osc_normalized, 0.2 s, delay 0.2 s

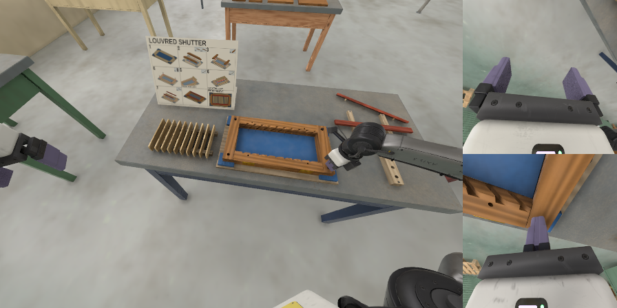R 326 -474 55, 0 0 -100, 1 -100 0, 0. L 501 324 290, 0 0 -100, 0 -100 0, 94. Base. Head -21 60. Camera 222 -24 588, 47 -18 -87, -36 -93 0

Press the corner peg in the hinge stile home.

[0.000, 0.000, 0.000, 0.000, 0.000, 0.000, 0.57, 0.000, 0.000, 0.000, 0.000, 0.000, 0.000, -1.00, 0.000, 0.000, 0.000, 0.000, 0.000]
